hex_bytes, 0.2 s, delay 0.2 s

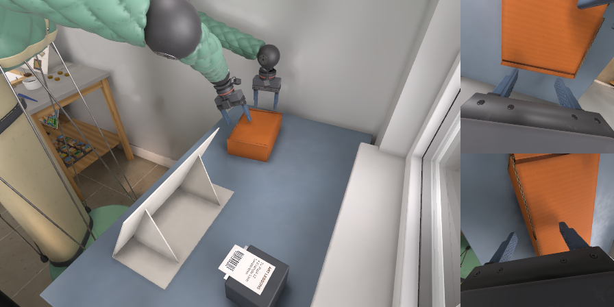R 13 616 952, 36 92 -14, 86 -38 -33, 85. L 132 598 1042, -1 100 -2, -93 0 36, 75. Base. Camera 700, -2 64 77, 100 4 0

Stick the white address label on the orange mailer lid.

63B8E369578C8677A05C896F7B37518197E17F5B2E800800800
